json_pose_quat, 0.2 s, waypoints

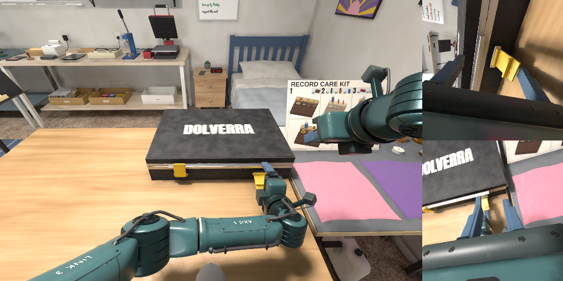R 443 -243 1070, 67 1 -74, 0 -100 -2, 36. L 511 -173 849, 94 0 -35, -35 -1 -94, 96. Base. Head 0 38. Camera 116 0 1322, 79 0 -62, 0 -100 0
{"right": {"position": [0.443, -0.243, 1.070], "rotation": [0.008, -0.934, 0.004, -0.357], "gripper": 0.036}, "left": {"position": [0.511, -0.173, 0.849], "rotation": [0.402, -0.584, 0.577, -0.406], "gripper": 0.096}, "base": [0.000, 0.000, 0.000], "head": [0.000, 0.665]}

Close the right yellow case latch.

{"left": {"position": [0.515, -0.174, 0.852]}, "head": [0.001, 0.664]}
